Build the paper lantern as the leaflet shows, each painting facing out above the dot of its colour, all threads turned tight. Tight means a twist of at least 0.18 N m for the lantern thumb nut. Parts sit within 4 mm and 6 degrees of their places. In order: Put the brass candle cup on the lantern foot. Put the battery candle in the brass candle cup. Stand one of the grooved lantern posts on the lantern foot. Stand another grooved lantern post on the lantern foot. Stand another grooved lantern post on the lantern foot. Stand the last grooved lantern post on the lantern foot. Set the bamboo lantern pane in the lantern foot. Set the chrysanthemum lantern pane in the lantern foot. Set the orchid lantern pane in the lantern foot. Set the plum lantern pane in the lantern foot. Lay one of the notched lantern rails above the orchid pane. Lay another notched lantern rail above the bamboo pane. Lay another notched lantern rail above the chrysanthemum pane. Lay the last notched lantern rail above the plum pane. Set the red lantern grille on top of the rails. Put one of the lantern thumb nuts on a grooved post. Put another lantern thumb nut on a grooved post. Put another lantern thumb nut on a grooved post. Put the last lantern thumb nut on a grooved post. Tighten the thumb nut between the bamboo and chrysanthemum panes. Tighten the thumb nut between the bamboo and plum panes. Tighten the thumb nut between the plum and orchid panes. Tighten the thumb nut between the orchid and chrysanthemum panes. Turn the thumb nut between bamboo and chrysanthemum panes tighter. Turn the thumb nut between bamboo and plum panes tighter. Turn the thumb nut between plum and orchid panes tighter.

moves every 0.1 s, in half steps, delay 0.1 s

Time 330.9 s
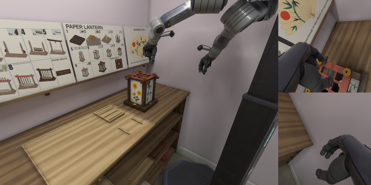C524 R618558487500600500503500600034t515523625i524571626m506571625r490540567l479539560e594482392 L524540477501600500522499403021t515478624i515428625m506457574r490460566l479461560e593454451

R500460497e499460501 L501460499e501462499
R501466499e499466501 L501466499e500466500
R501466499e499466501 L501464499e500464500
R501468499e499468501 L501466499e500466500
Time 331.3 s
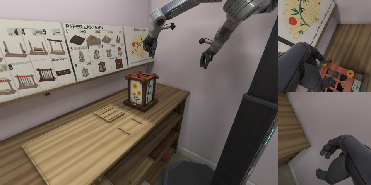C524 R618549487500600500503500600034t515523625i524571626m506571625r490540567l479539560e594473392 L524531477501600500522499403021t515478624i515428625m506457574r490460566l479461560e593445451

R501466499e499468501 L501466499e500468500
R501468499e500470500 L501468499e500470500
R500470497e501470501 L501470499e500470500
R500470497e499470501 L501470499e500468503
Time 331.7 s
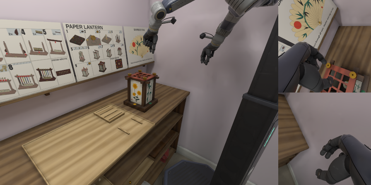C524 R618541487500600500503500600034t515523625i524571626m506571625r490540567l479539560e594464392 L524523477501600500522499403021t515478624i515428625m506457574r490460566l479461560e593437451

R501474499e501474501 L500474497e499474501
Re501486501 Le498484504
hold
hold
